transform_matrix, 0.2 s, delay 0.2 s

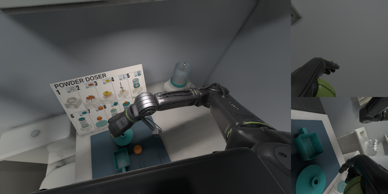R 283 74 943, 35 19 -92, -49 87 -1, 41, tips 15 8 125, 15 85 126, 6 44 74, -10 40 67, -22 39 60. L 328 546 1349, 82 -55 17, -48 -81 -33, 96, tips 15 12 123, 21 -106 124, 4 -106 125, -13 -107 122, -28 -104 102. Base. Head -10 53. Camera 94 -11 1421, 59 -11 -80, -18 -98 0
right matrix: -0.796 -0.492 0.351 0.283 -0.454 0.870 0.190 0.074 -0.399 -0.008 -0.917 0.943; gripper: 0.041; thumb: 0.015 0.008 0.125; index: 0.015 0.085 0.126; middle: 0.006 0.044 0.074; ring: -0.010 0.040 0.067; little: -0.022 0.039 0.060
left matrix: -0.322 -0.481 0.816 0.328 -0.192 -0.811 -0.554 0.546 0.927 -0.334 0.169 1.349; gripper: 0.096; thumb: 0.015 0.012 0.123; index: 0.021 -0.106 0.124; middle: 0.004 -0.106 0.125; ring: -0.013 -0.107 0.122; little: -0.028 -0.104 0.102
base: 0.000 0.000 0.000
head: -0.180 0.930

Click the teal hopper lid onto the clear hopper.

right matrix: -0.797 -0.492 0.351 0.282 -0.453 0.871 0.192 0.075 -0.400 -0.006 -0.917 0.915; thumb: 0.015 0.008 0.124; middle: 0.006 0.044 0.075; little: -0.021 0.039 0.060
left matrix: -0.323 -0.480 0.815 0.328 -0.191 -0.811 -0.553 0.547 0.927 -0.334 0.170 1.349
